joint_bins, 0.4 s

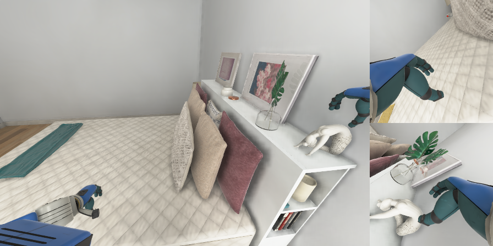R joints 76 74 -47 83 73 -58 9, 725 -338 658, 38 -12 -92, 89 31 33, 68, tips 15 5 124, 21 88 126, 4 88 125. L joints -54 68 18 133 13 -51 78, 328 502 283, 14 10 -99, -81 -56 -17, 60, tips 15 -9 124, 22 -84 125, 4 -84 125. Torso joints 660. Base. Head 20 29. Camera 138 32 858, 82 30 -48, 34 -94 0

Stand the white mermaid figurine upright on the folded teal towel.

127 128 128 128 125 129 132 180 128 128 128 128 128 128 128 128 128 128 128 128 128 128 128 128 160 128 128 128 128 128 128 128 128 128 128 128 128 128 128 128
